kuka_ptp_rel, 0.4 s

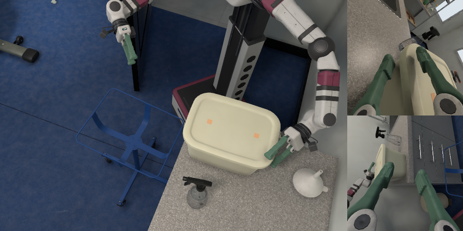R joints 57 -4 30 -105 69 -4, 554 139 1090, 3 93 -36, 7 -37 -93, 42. L joints -41 83 50 -148 -45 129, 262 714 1066, 92 25 -29, 36 -34 87, 42. Torso joints 869. Camera 793 973 2144, -23 -44 -87, -91 41 4

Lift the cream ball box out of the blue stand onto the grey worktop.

R: PTP_REL {A1 -0.15, A2 0.02, A3 0.33, A4 -0.08, A5 0.09, A6 0.15}
L: PTP_REL {A1 -1.32, A2 -0.15, A3 -1.68, A4 0.94, A5 -1.55, A6 0.31}
